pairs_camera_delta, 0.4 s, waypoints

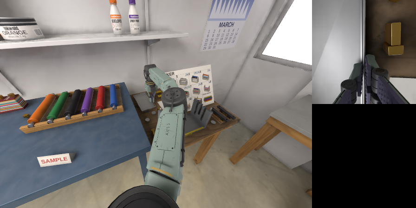R -35 -35 841, 1 77 64, 90 -28 33, 3. Base. Head -15 39. Camera 1355, 0 -77 -64

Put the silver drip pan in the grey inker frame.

position x=-7 y=-62 z=-68 rotation rx=+0.3 ry=+0.7 rz=+0.3 grip=-2 | base forward=+0 left=+0 turn_left=+0.0
